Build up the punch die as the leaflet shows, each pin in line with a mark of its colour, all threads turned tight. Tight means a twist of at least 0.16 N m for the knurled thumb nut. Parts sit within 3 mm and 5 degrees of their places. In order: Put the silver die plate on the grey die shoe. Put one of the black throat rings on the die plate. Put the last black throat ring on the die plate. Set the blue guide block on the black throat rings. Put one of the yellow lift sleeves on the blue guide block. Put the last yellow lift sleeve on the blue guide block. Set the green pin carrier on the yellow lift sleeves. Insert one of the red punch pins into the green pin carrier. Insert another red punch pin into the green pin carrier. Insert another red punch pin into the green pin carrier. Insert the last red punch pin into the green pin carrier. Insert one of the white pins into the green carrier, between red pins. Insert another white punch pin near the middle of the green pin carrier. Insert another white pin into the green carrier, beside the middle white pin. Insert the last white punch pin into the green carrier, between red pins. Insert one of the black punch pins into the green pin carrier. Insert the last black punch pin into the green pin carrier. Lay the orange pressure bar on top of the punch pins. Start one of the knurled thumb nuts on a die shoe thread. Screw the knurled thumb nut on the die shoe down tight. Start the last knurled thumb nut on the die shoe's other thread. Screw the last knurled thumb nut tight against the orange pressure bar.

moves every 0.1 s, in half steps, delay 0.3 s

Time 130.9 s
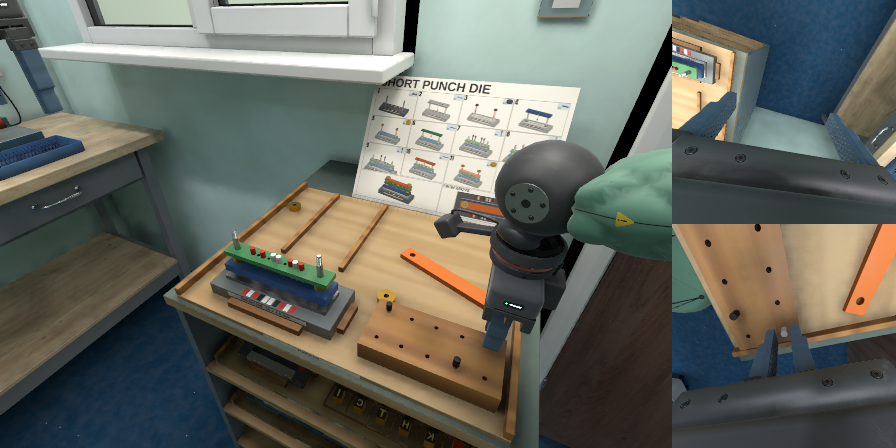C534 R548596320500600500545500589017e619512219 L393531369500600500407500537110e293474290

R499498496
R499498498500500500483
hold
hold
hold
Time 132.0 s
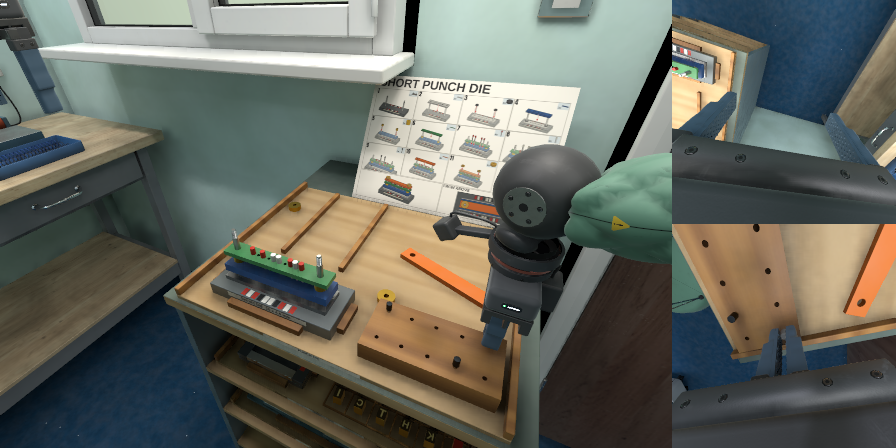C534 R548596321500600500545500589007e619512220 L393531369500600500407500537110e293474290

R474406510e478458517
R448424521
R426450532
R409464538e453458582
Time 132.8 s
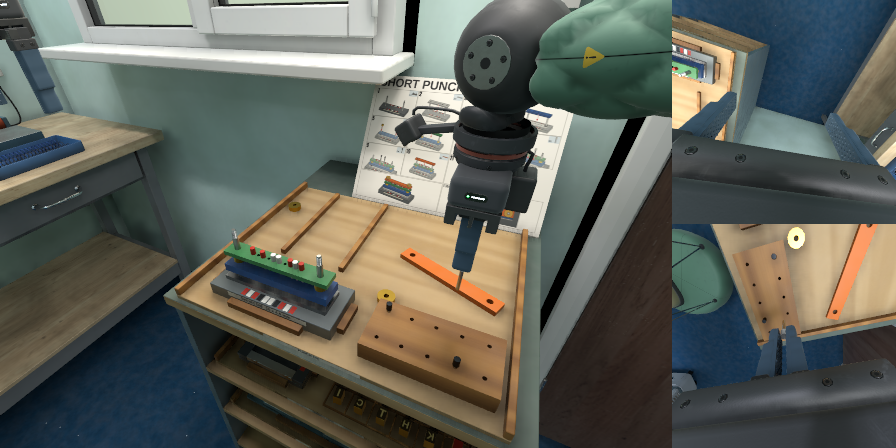C534 R533567327500600499545501589007e609496228 L393531369500600500407500537110e293474290

R405472539e435472579
R405472539e431476578
R405470539e430480576
R405470538e427480573
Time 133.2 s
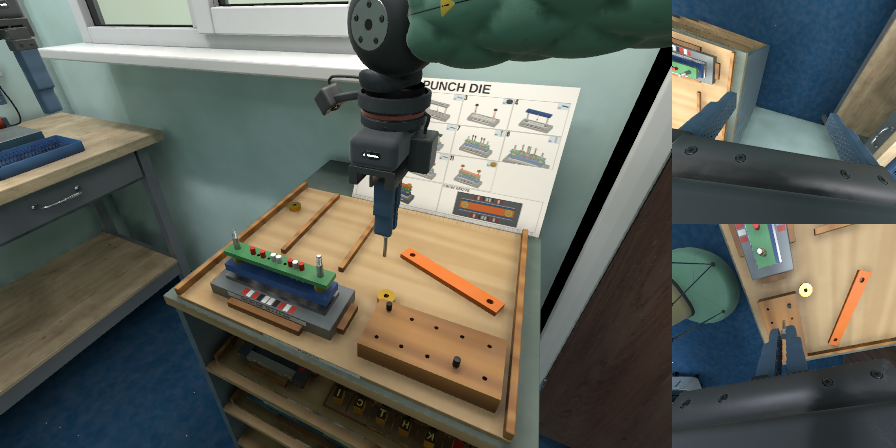C534 R511561336500600499545500589007e596486244 L393531369500600500407500537110e293474290

R407474537e425484571
R407480537e423490572
R412510535e427502573
R426546532e439518571
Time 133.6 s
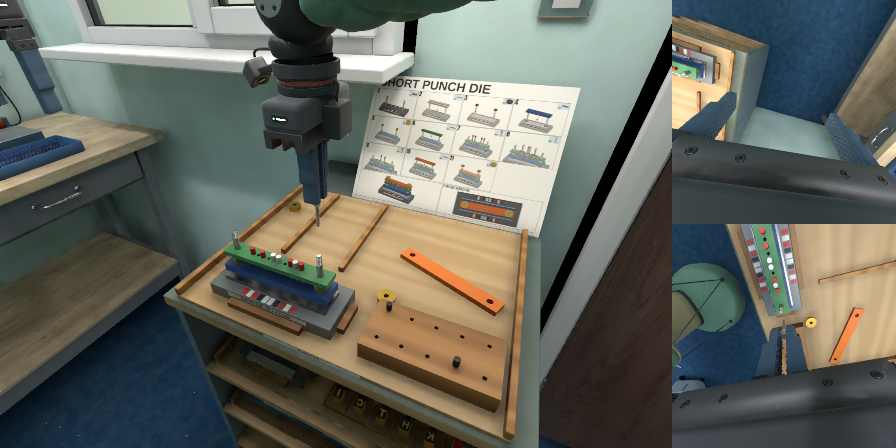C534 R490555346500600499545500589007e580480259 L393531369500600500407500537110e293474290

R450574521e460532563
R474588510e477540552
R492580500e490538538
R499554496
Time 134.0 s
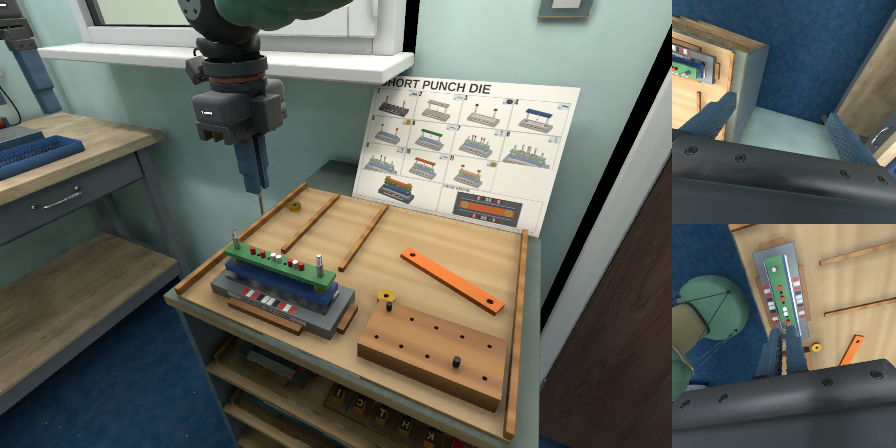C534 R470558354500600499545500589007e565479273 L392531369500600500407500537110e293474290

R501526496
hold
hold
hold
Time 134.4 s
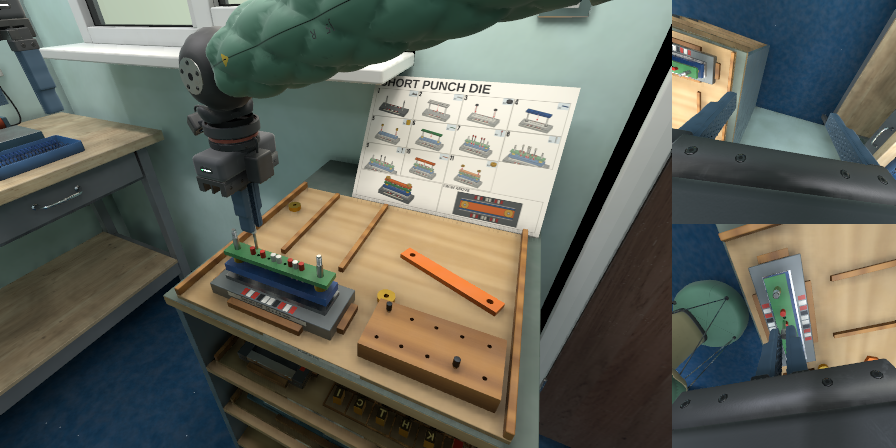C534 R466575356500600500545500589007e562484280 L393531369500600500407500537110e293474290

hold
R501498498
R501498498
R503498497
hold
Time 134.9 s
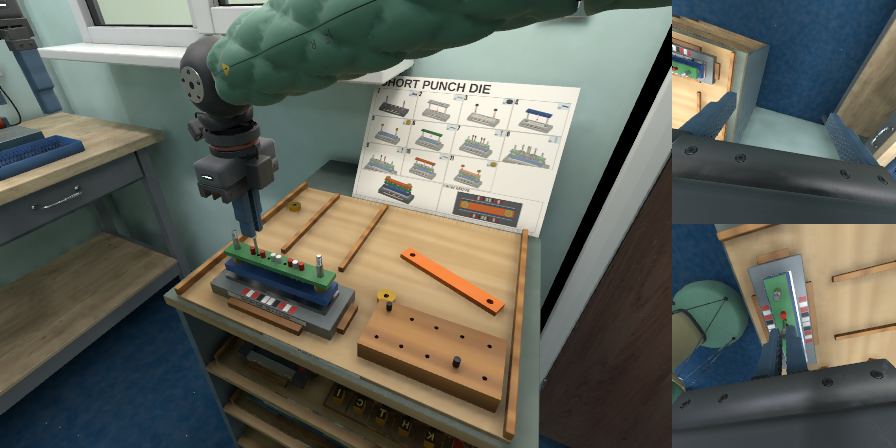C534 R466576356500600500545500589007e562485281 L393531369500600500407500537110e293474290

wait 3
R499500498
R501502498
R501506498
R501508498
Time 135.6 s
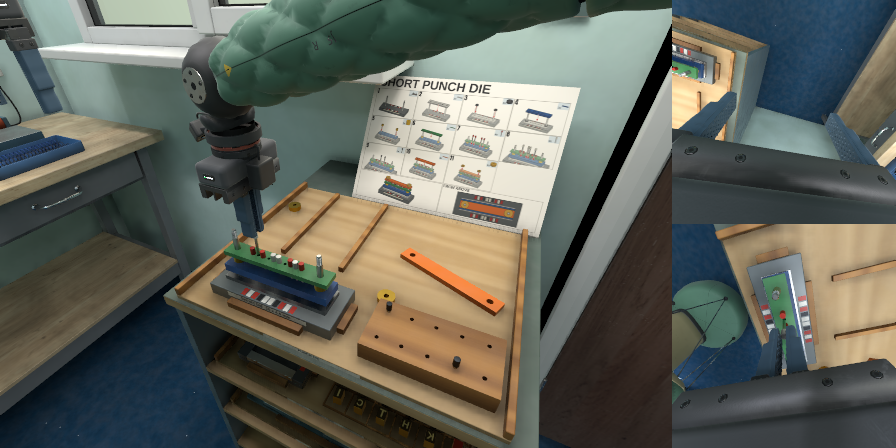C534 R467576356500600500545500589007e563485280 L393531369500600500407500537110e293474290

R501508498
R501508498
R499508498
R499510498
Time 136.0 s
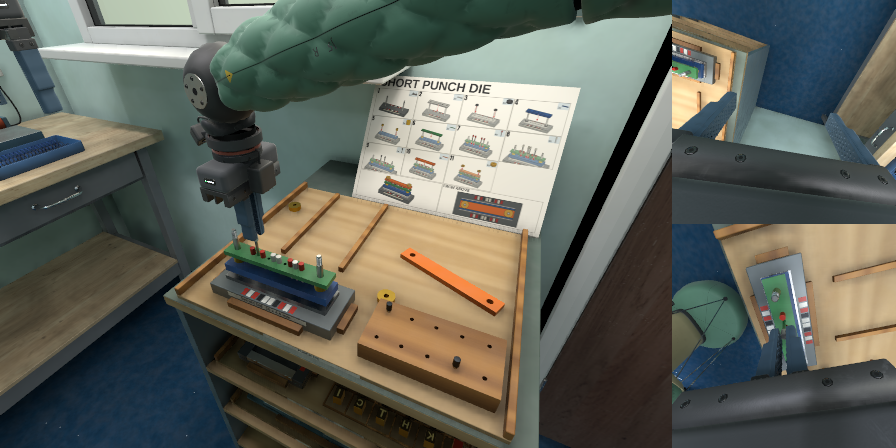C534 R467578356500600500545500589007e563486281 L393531369500600500407500537110e293474290

R501510498
R501508498
R501508498
R501508496
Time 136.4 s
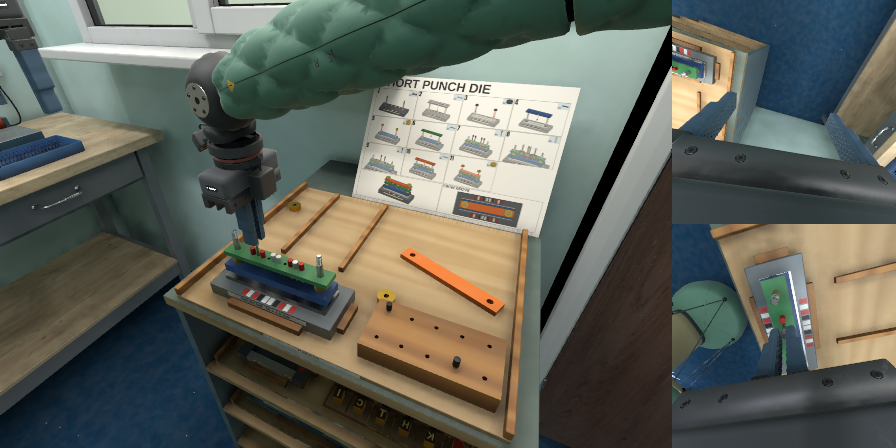C534 R466580356500600500545500589007e563487282 L393531369500600500407500537110e293474290

R501508496
R501506498
hold
hold
